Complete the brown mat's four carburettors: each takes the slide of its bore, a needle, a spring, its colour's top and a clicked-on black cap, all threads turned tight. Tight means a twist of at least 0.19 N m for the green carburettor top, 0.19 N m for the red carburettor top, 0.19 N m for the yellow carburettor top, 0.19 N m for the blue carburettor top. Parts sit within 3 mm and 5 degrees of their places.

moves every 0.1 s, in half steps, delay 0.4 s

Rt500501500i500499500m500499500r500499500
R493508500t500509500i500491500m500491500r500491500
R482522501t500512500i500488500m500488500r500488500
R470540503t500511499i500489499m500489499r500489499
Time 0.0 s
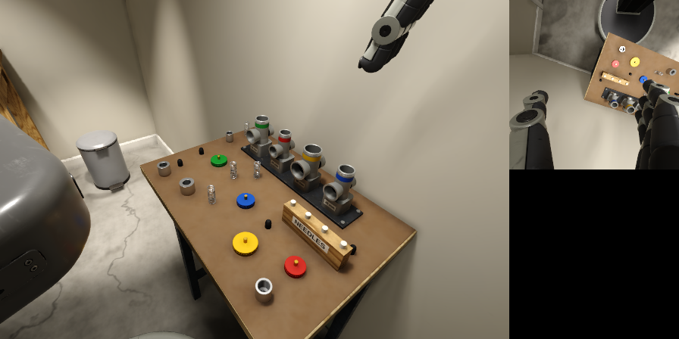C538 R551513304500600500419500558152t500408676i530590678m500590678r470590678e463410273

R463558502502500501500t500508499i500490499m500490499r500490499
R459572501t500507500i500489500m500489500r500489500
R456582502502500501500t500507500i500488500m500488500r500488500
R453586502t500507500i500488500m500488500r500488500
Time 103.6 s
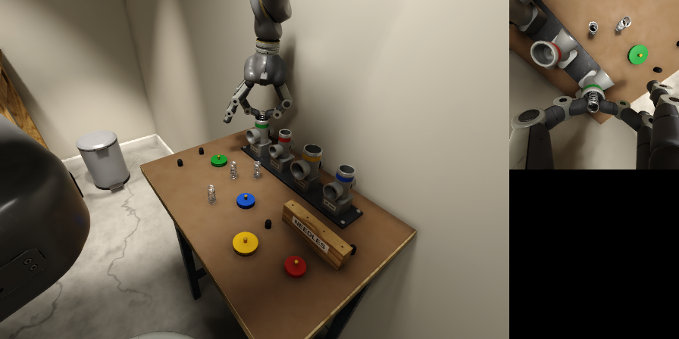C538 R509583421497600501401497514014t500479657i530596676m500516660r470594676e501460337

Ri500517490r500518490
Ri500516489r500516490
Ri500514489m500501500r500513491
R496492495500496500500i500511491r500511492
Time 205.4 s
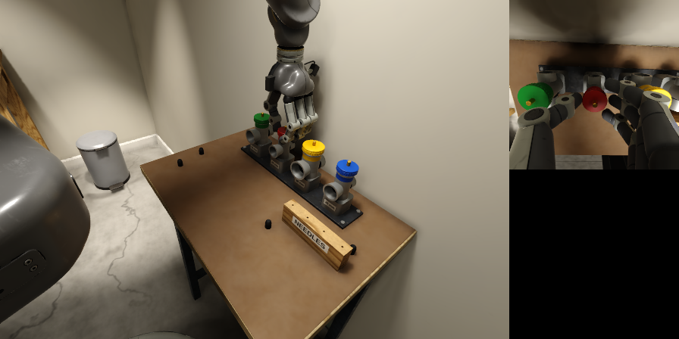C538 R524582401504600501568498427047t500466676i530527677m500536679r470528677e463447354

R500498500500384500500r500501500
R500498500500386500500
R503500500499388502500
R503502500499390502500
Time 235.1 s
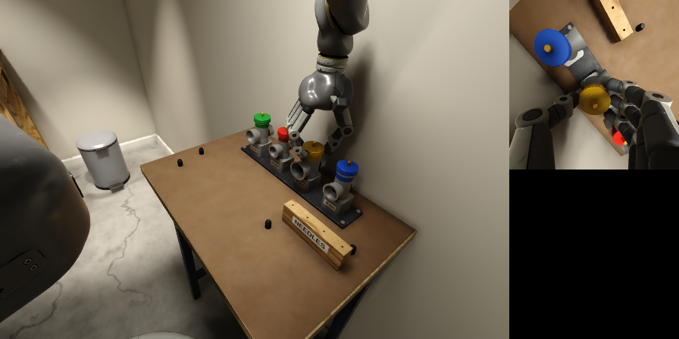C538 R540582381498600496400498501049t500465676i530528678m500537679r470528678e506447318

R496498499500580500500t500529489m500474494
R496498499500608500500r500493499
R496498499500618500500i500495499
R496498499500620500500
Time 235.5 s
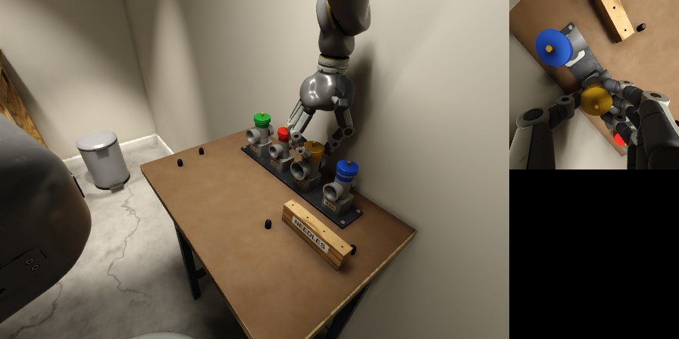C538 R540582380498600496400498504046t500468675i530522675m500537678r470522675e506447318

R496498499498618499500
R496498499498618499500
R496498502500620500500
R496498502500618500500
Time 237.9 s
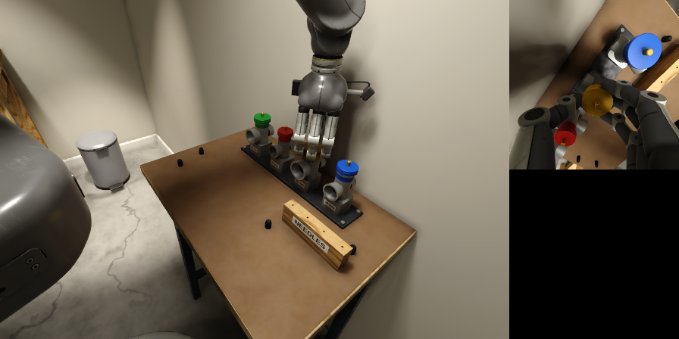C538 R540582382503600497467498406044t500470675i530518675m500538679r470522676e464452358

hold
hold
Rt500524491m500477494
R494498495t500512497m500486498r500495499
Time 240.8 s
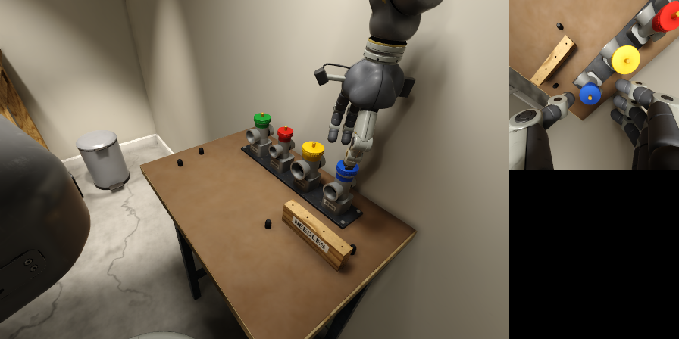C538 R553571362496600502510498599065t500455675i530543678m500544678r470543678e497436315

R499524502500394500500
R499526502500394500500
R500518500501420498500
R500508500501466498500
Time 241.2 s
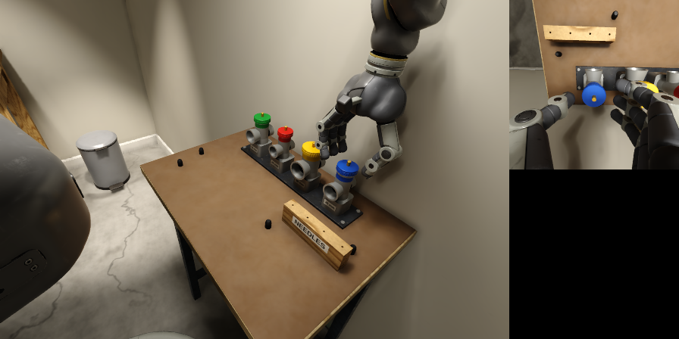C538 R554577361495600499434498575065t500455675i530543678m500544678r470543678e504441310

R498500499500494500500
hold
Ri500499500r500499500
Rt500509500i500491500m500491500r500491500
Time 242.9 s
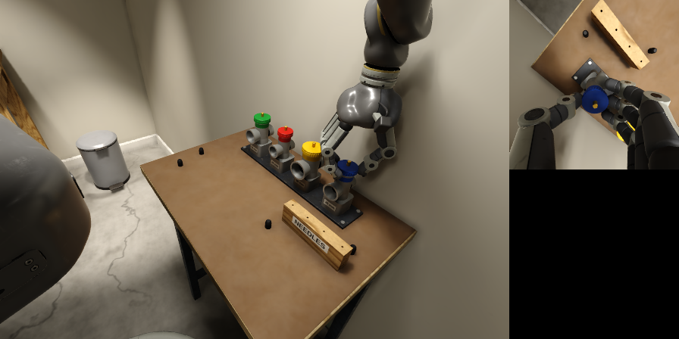C538 R555581360497600496402498519038t500471675i530521675m500532678r470520675e509445307

R496498499498618499500t500507498i500506502m500489498r500505502
R496500499498620499500t500504499i500506502m500490498r500506502
R494500501500618500500t500502500i500505502m500491499r500505502
R496500499500618500500t500502500i500504501m500492499r500505501
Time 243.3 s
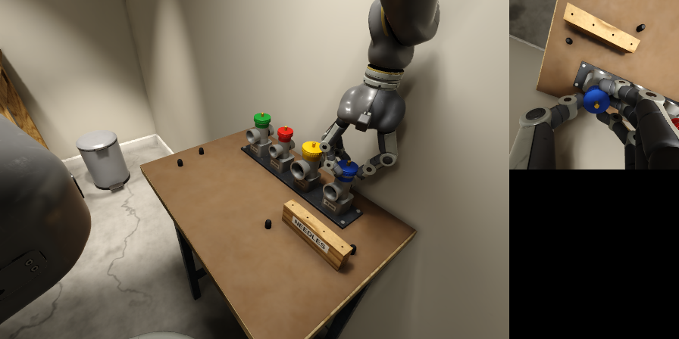C538 R555581360495600498422498563038t500472675i530516674m500533678r470516675e508445309

R497500500500618500500i500503501
R497500500500616500500t500502499
R496500502499616502500t500503499m500492498
R496502502499618502500t500504499m500491498
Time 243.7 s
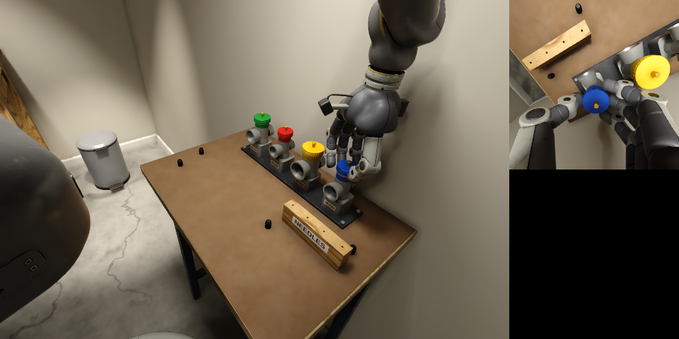C538 R554581360496600502501498600039t500470675i530523677m500533678r470522677e503442315

R496502502500618500500t500505499i500499500m500490498r500499500
R496500502500616500500t500507498i500498499r500498499
R496502502500616500500
R498502503499618502500
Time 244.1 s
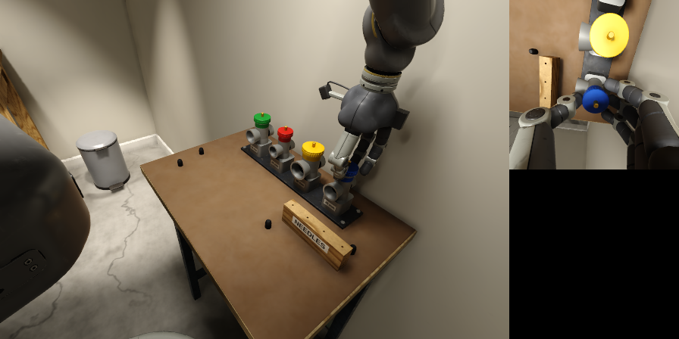C538 R554581360499600505578498562040t500469676i530525678m500533679r470525677e497440322

R498500503499618502500t500505499
R500502503500616500500m500489498
R500502503500616500500
R500500503499618502500
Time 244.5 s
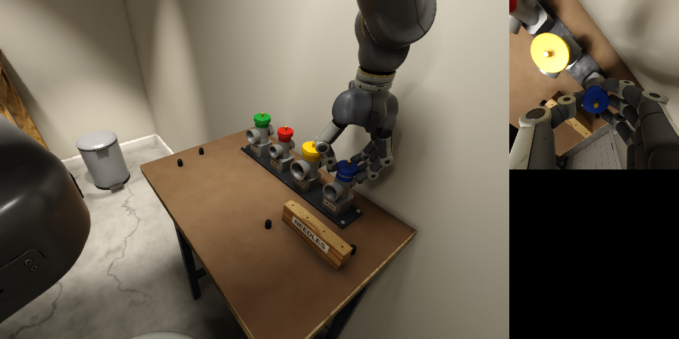C538 R554581361503600504597498477039t500470675i530524677m500533679r470524677e489440332

R500502503499618502500
R502502501500616500500
R502502501500586500500m500491498
R499502502500538500500i500501501r500500501
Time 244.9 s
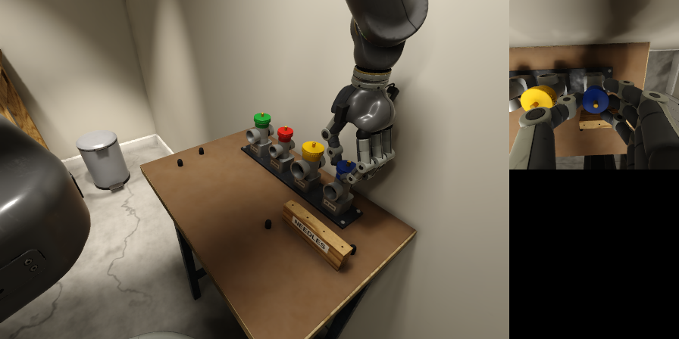C538 R554581361505600501543499410039t500470676i530524677m500532679r470523677e480445343

Rt500505499
Rm500492498
Rt500504499
R499502502500496500500t500502500m500496500
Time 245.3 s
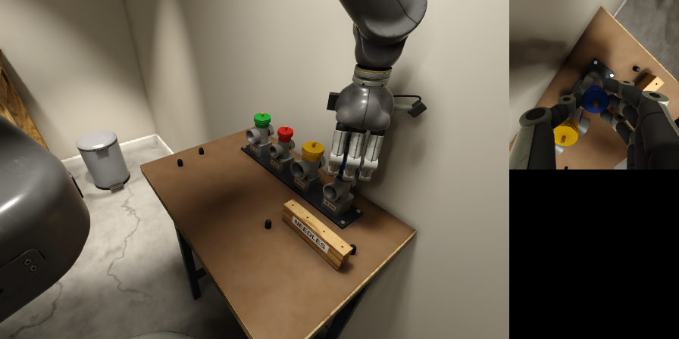C538 R554581361503600497465498406039t500470676i530524677m500532679r470523677e474453353

R498502499500492500500t500499500m500500501
R497500498500460500500t500498500i500502500m500501500r500502500
R495502496500416500500t500497500i500503500m500503500r500504500
R499500494500392500500t500496500i500505500m500504499r500505500
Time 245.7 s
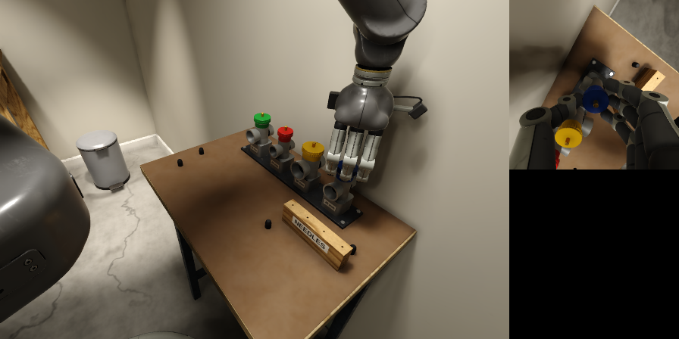C538 R555581361503600497461498408039t500470676i530525678m500533679r470524677e474453354

R501498496500384500500t500491500i500511500m500508499r500512500
R501498498500384500500i500510500m500504499
R500500500500384500500t500495499i500508500m500501499r500509500
R501500498500384500500t500498500
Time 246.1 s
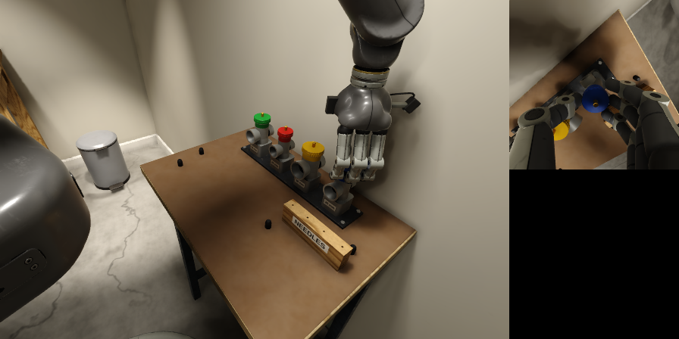C538 R554582361504600498503498400044t500467676i530527678m500535679r470526677e476449350

R501498498500384500500
R500498497500384500500m500499500
R501500498500384500500
R501500498500384503500
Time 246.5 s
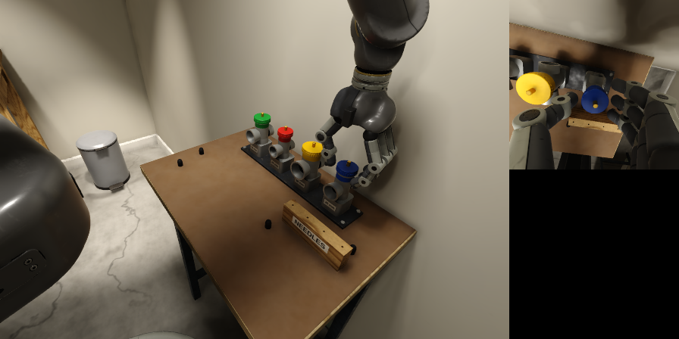C538 R554581361504600502580498439056t500460676i530537678m500539678r470537678e484443339

R500500500500386503500
R501500498500386500500
R500500500500384500500
R500500500500384500500
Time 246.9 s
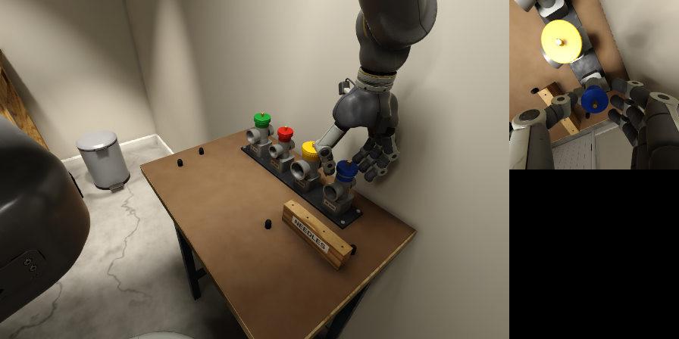C538 R554581361501600504597498524055t500460676i530538678m500538678r470538678e492440328

R503500500500384500500
R502500501500384500500
R500500503500386500500
R499500502500384500500
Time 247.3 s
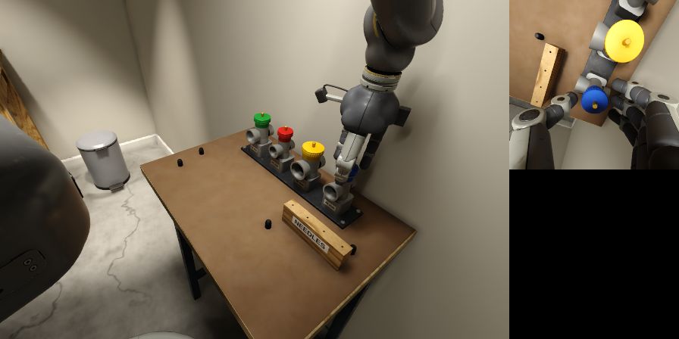C538 R554581360497600503543498590055t500460676i530538678m500538678r470538678e499441319

R500500500500384500500
R502500501500384500500
R499500502500386500500
R500500500500416500500
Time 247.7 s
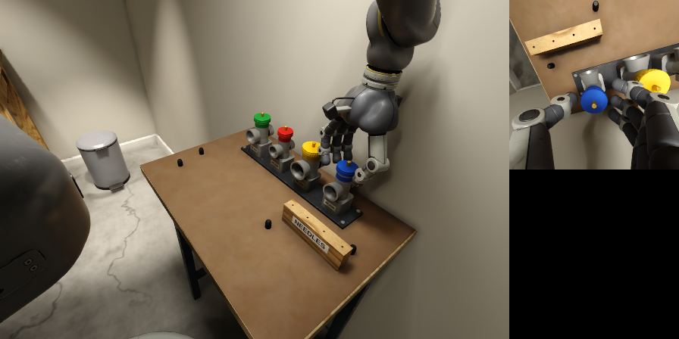C538 R554581361496600500457498590055t500460676i530538678m500538678r470538678e505443313

R500500500500464500500
R500500500500492500500
hold
Rt500501499
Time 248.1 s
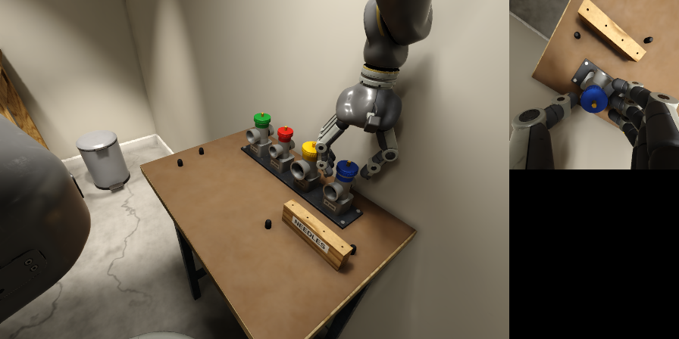C538 R554581361497600497404498527055t500460676i530538678m500538678r470538678e509445308

Rt500510499i500491500m500491500r500491500
Rt500504499i500499500m500499500r500499500
Rt500513497i500494499m500494499r500494499
Rt500504500i500495500m500496500r500496500
Rt500499501i500496501r500496501
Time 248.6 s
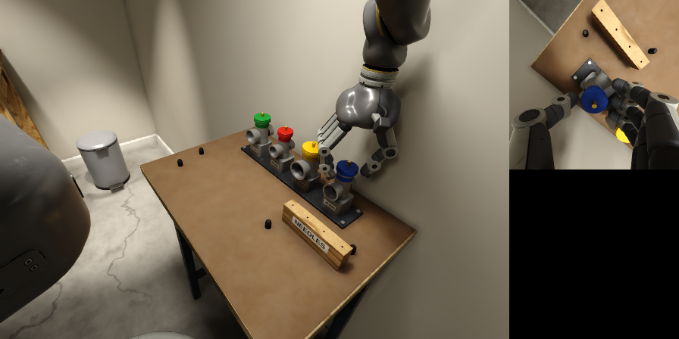C538 R554581361498600496402498518054t500460676i530538678m500538678r470538678e509445307

Ri500496501m500501501r500497501
Rt500501500i500499500m500499500r500500501
Rt500514496i500494498m500493498r500495498
Rt500526491i500488496m500486496r500488496
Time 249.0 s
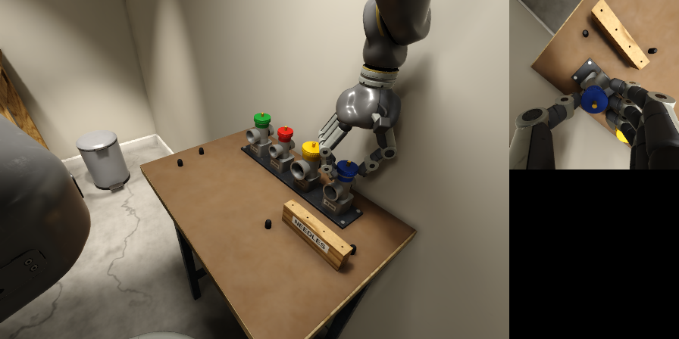C538 R555581361498600496402498518042t500468675i530532677m500533677r470532677e509445307

Rt500530488i500485495m500483495r500485495
R497498500500532500500t500527490i500489497r500489497
R494498501500580500500t500524491m500480495r500494499
R494498501500608500500t500519494i500499501m500483497r500500501
R494498501500618500500t500514496i500503502m500485498r500503502
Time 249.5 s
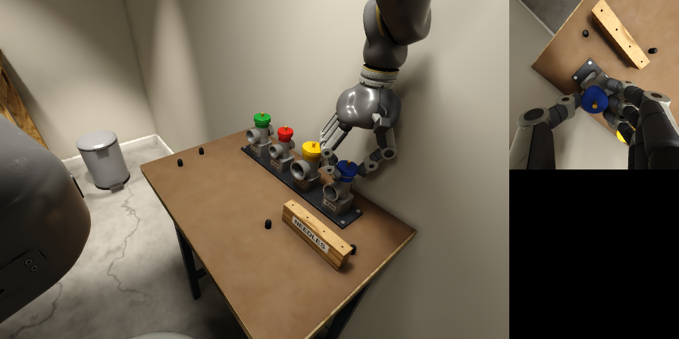C538 R555581360498600496402498518039t500470675i530524677m500532678r470526677e510445307

R494498501500620500500t500510498i500504502m500487498r500505502
R494498501500618500500t500506499i500506502m500489498r500506502
R496500502500618500500t500503499i500507501m500491498r500506501
R496500502498618499500t500502499i500506501r500506501
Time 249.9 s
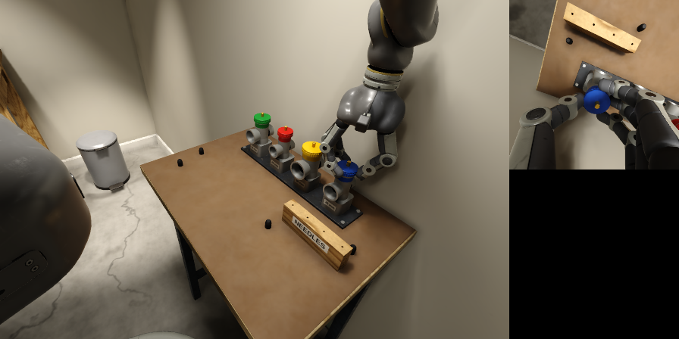C538 R555582360496600498422498563038t500473674i530515674m500534678r470516674e508445309

R496500502498618499500t500501499i500505501m500493499r500505501
R496500502500618500500m500492499
R497500500500616500500t500506498i500500501m500491498r500500501
R497500500500616500500t500511497i500497499m500489497r500497499
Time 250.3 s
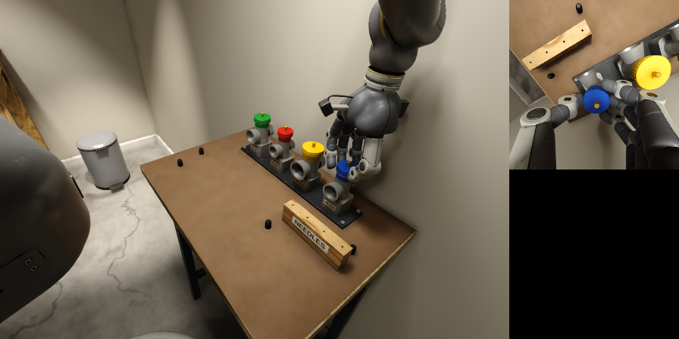C538 R554581360496600502501498600039t500471675i530520676m500534678r470522676e503442314

R496500502500618500500t500513496i500495498m500487497r500495498
R497500500500618500500r500495499
R499500502500616500500t500510497i500498500r500498500
R500500503500616500500t500509498m500489498
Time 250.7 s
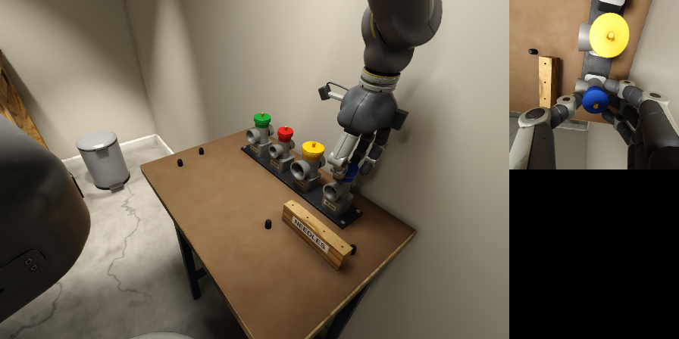C538 R554581360499600504579498562040t500470675i530525677m500533678r470526677e497440322

R500500503499618502500t500507498i500501501r500501500
R502500501499618502500t500505499i500502501m500490498r500502501
R502500501500616500500t500504500i500503501m500491499r500503501
R500500500500616500500t500502500m500492499r500503501
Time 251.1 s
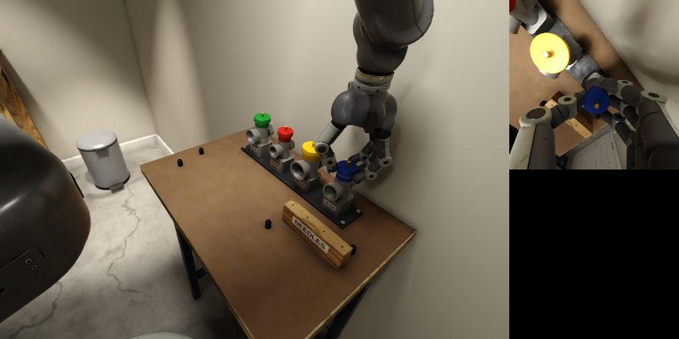C538 R553581361503600504597498477038t500472675i530521676m500533678r470521676e489440332

R500500500500616500500i500503501m500493499r500503501
R502502501500616500500t500502499r500503500
R502502501500586500500t500501499i500502500m500495498
R500500500500538500500i500502500m500495499r500502500
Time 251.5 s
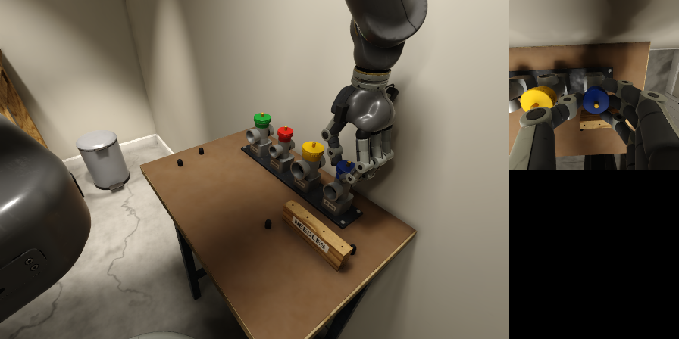C538 R554581361504600500543498410039t500471676i530522677m500533679r470523677e481445344

R500500500500508500500i500501500
Rt500505499i500499500m500492498r500499500
Rt500508498i500497499m500491498r500497499
R499500502500496500500t500504499i500499500m500496499r500499500
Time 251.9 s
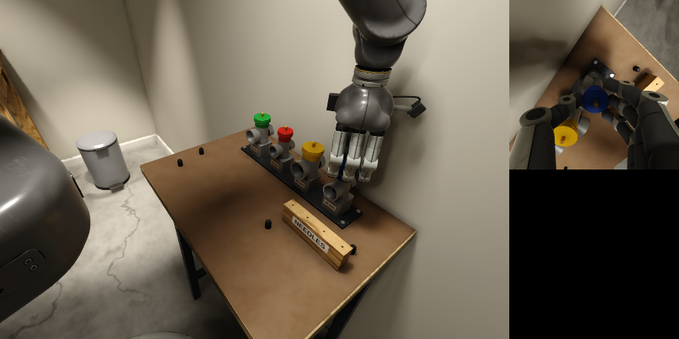C538 R554581361503600497465498406040t500469676i530525678m500533679r470526677e474452353

R498500499500492500500t500499500i500501500m500501500r500501500
R497500498500464500500t500497500i500504500m500502500r500503500
R498500496500420500500t500496500i500505500m500503500r500505500
R498500496500392500500t500495500i500506500m500504500r500506500
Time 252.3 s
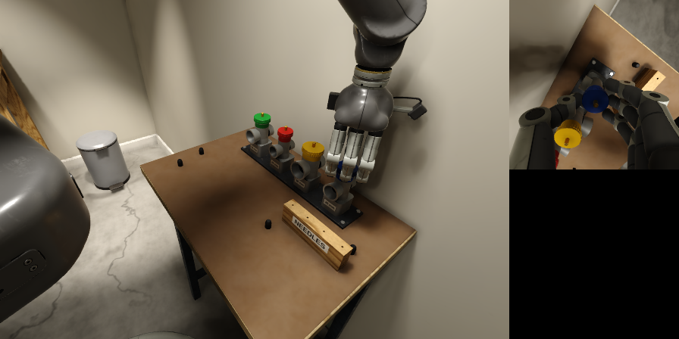C538 R554581361503600497461498408039t500470676i530525678m500532679r470526677e474453354

R501498496500384500500t500492500i500511501m500507500r500509501
R500498500500382500500m500503500r500508501
R500500500500384500500
R500500497500384500500t500498500i500503500
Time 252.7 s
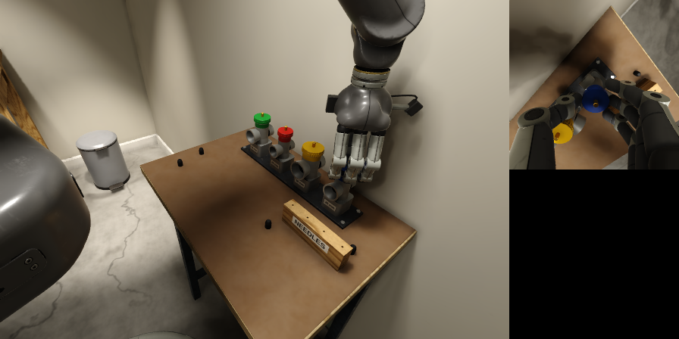C538 R554582361504600498492498400044t500467676i530527677m500535679r470528677e476450350

R500498497502384501500
R501498498502384501500r500501500
R503500500500384500500m500499499
R500500500500384500500
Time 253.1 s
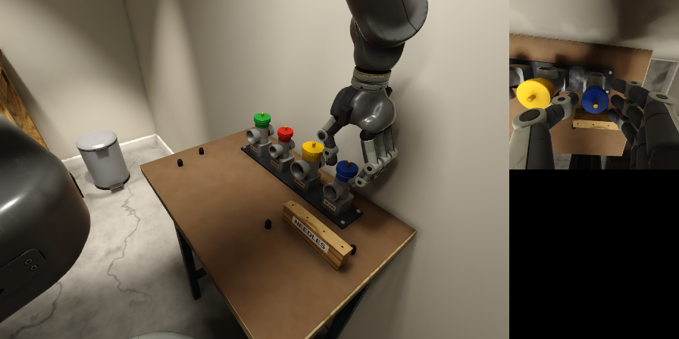C538 R554582361504600501572498431055t500460676i530537678m500539679r470537678e484443339

R500500500500386500500
R501500498500386500500
R501500498499384502500
R503500500499384502500
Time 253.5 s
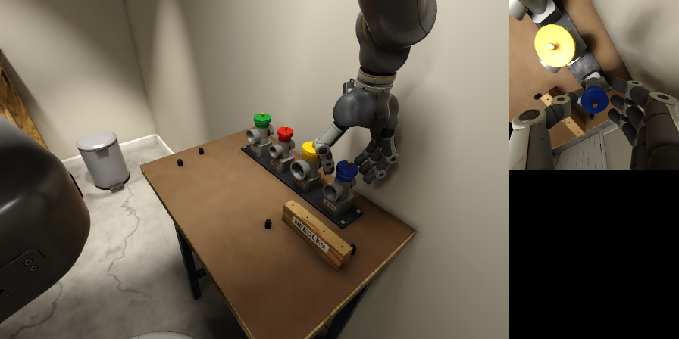C538 R554582360502600504599498513055t500460676i530538678m500539678r470538678e492440328

R502500501502384501500
R500500500502386501500
R500500500500386500500
R500500503500384500500
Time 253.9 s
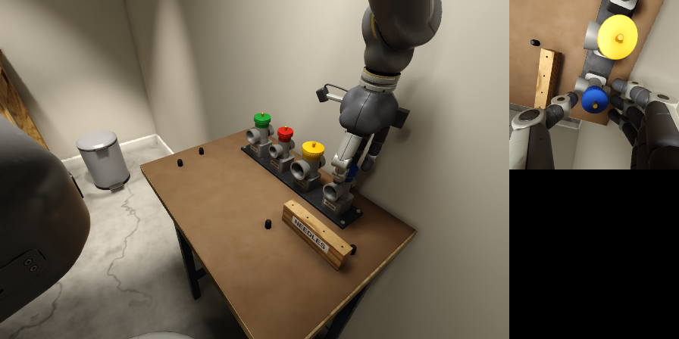C538 R554581360498600503552498585055t500460676i530538678m500538678r470538678e499441319

R500500503500384500500
R500500500500384500500
R498500499500386500500
R500500500500416500500
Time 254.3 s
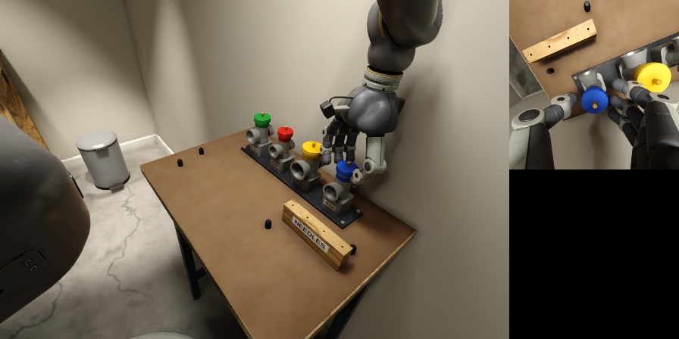C538 R554582360495600500467498594055t500460676i530538678m500538678r470538678e505443313

R500500500500464500500
R499500502500492500500
hold
Rt500501500i500499500r500499500
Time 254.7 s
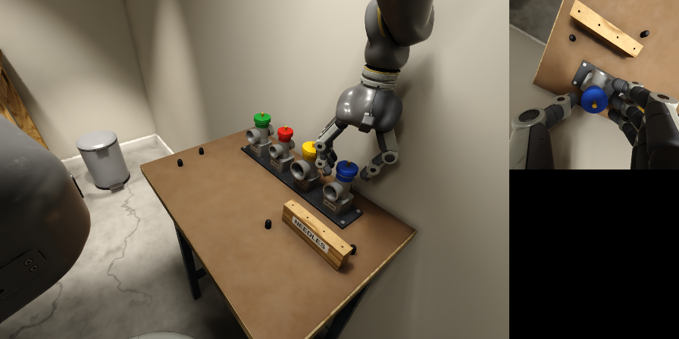C538 R554581361497600497406498534055t500460676i530538678m500538678r470538678e509445308

Rt500509500i500490500m500491500r500491500
Rt500504499i500498499m500499500r500498499
Rt500514497i500493499m500493499r500493499
Rt500505500i500495500m500496500r500495500
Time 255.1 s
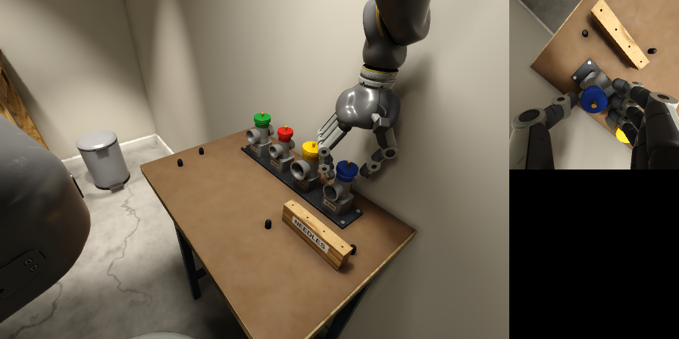C538 R554581361497600496402498518055t500460676i530538678m500538678r470538678e510446307

Rt500499501i500496501r500496501
Ri500497501m500502501r500496501
Rt500511497i500496499m500496499r500497499
Rt500523492i500491496m500489497r500491496
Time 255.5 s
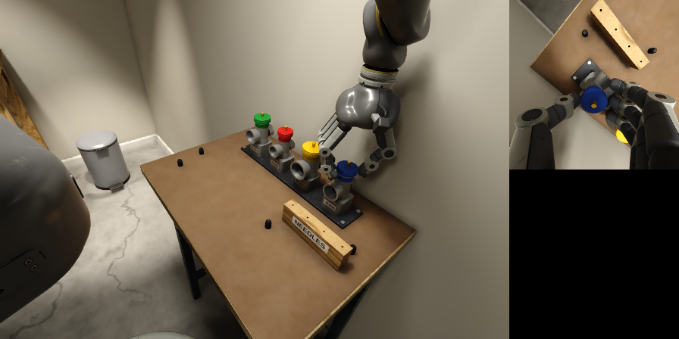C538 R554582361497600496402498518043t500467675i530532678m500533677r470532677e510446307

Rt500531488i500487495m500485496r500487495
Rt500527490m500485496r500490497
R496498502500530500500t500526491i500493499m500481496r500493499
R494498501500580500500t500522492i500498500r500498500
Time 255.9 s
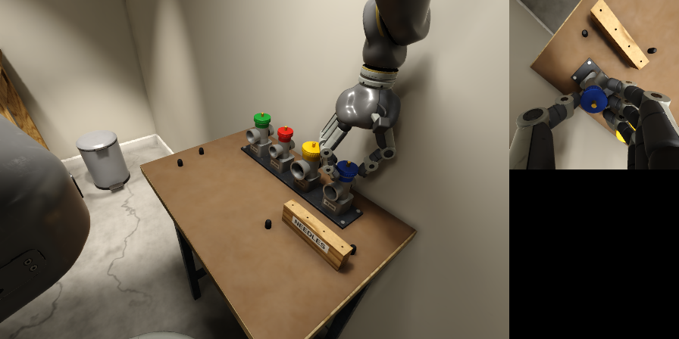C538 R555582361497600496402498518040t500469675i530526677m500532678r470526677e510446307

R493498500500610500500t500517494i500501501m500484497r500501501
R493498500500618500500t500512497i500504502m500486498r500504502
R494498501498618499500t500508498i500506502m500489498r500506502
R494500501498618499500t500505499i500507502m500490498r500507502
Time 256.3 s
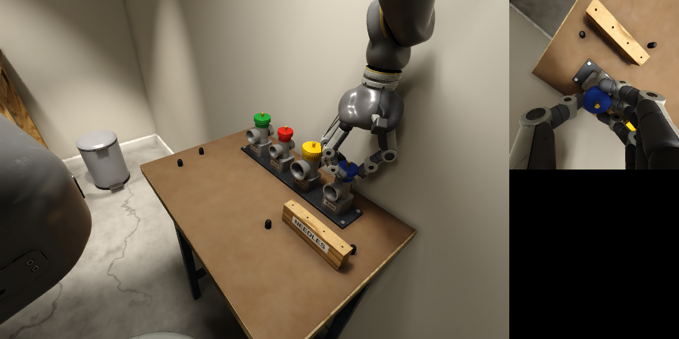C538 R555582360496600497406498535038t500473674i530516674m500535678r470516674e510446307

R494500501500620500500t500503499i500506501m500492498r500506501
R494500501500620500500t500502500i500505502m500493499r500505502
R496500502500618500500i500503501m500491498r500503501
R496500502498616499500t500506498i500500501m500489498r500501500
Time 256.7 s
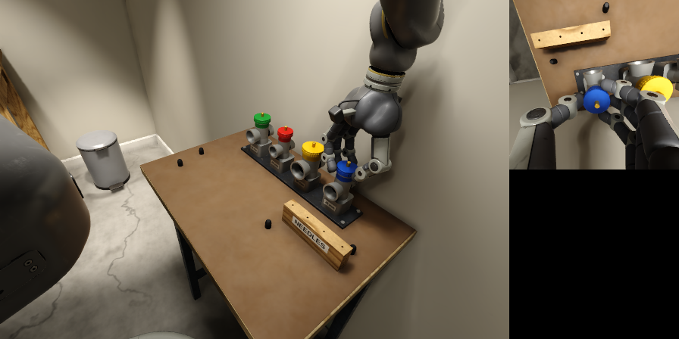C538 R555582360495600500467498594039t500472675i530520676m500534678r470520676e506444311

R497500500500618500500t500508498i500498499r500499499
R497500500500618500500m500489498r500498499
R499500502500616500500
R499500502500616500500r500499500
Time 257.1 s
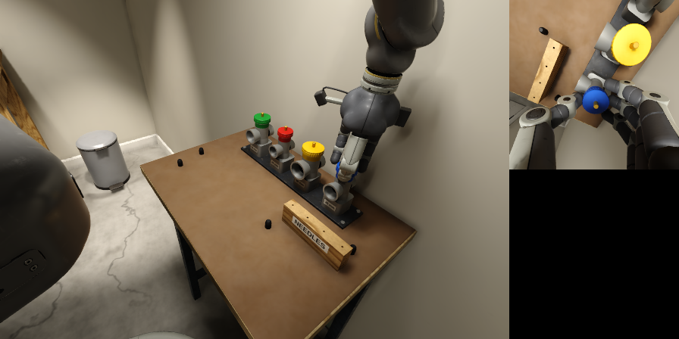C538 R554582360497600504554498584040t500470676i530525677m500533678r470525678e501441317

R499500502499618502500t500506498
R499500502499618502500m500491498
R500500503500616500500t500505499i500501501
R500500503500616500500r500501501
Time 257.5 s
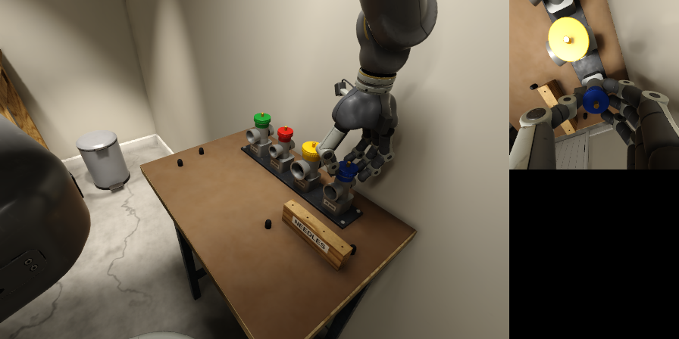C538 R553582361502600505599498511039t500471676i530523677m500533678r470524677e493440326

R500500503500616500500m500490498
R502500501500618500500
R502500501500618500500t500504499m500493499
R502500501499616502500i500501500r500501500
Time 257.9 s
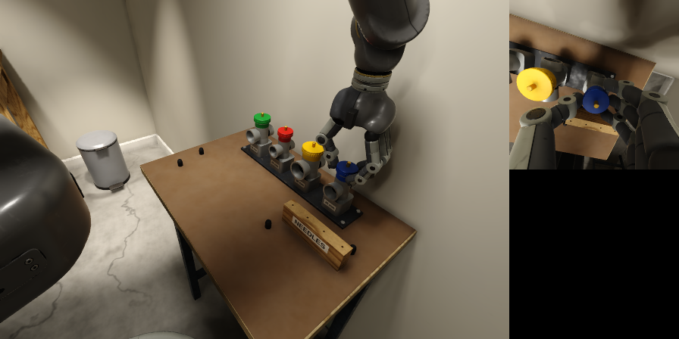C538 R554582361504600502570499429039t500471676i530524677m500533678r470524677e485442337

R502500501500584500500t500503499m500494499
R500500500498538499500t500502499
Ri500501500m500494499r500501500
Rm500493498
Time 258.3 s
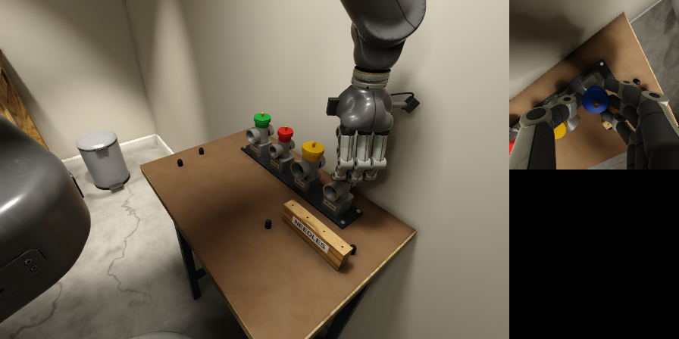C538 R554582361503600498477498403040t500470676i530524677m500533679r470525678e476451351

Rt500504499i500499500m500492498r500499500
R500500500500496500500t500502500i500499500m500496500r500499500
R498500499500492500500t500499500i500499500m500501500r500499500
R498500499500464500500t500498500i500502500m500502500r500502500
